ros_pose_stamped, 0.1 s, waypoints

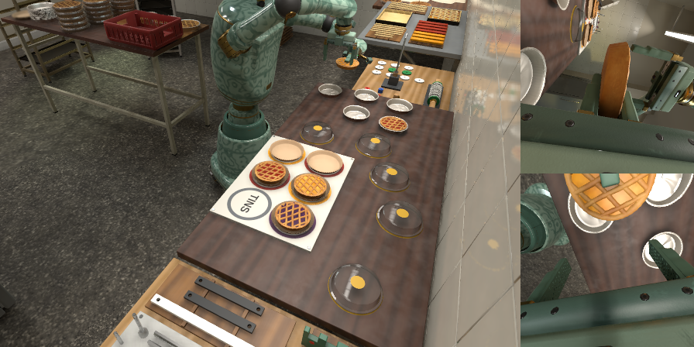R 501 -11 195, 1 2 -100, 100 1 1, 110. L 523 79 147, 0 -100 -1, 1 -1 100, 18. Base. Camera 845 -1463 790, -34 67 -66, 89 45 0
right_pose: {position: {x: 0.5014, y: -0.0109, z: 0.1949}, orientation: {x: -0.702, y: -0.712, z: -0.011, w: 0.004}}
right_gripper: {position: 0.1100}
left_pose: {position: {x: 0.5232, y: 0.0795, z: 0.1468}, orientation: {x: 0.709, y: 0.003, z: -0.001, w: 0.705}}
left_gripper: {position: 0.0183}
base: {forward: 0.0000, left: 0.0000, turn_left: 0.000}

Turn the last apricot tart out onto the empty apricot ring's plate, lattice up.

right_pose: {position: {x: 0.5133, y: -0.0084, z: 0.1993}, orientation: {x: -0.702, y: -0.712, z: -0.008, w: 0.003}}
left_pose: {position: {x: 0.5191, y: 0.0447, z: 0.1422}, orientation: {x: 0.708, y: 0.005, z: -0.001, w: 0.706}}
left_gripper: {position: 0.0162}
base: {forward: 0.0004, left: -0.0002, turn_left: 0.000}
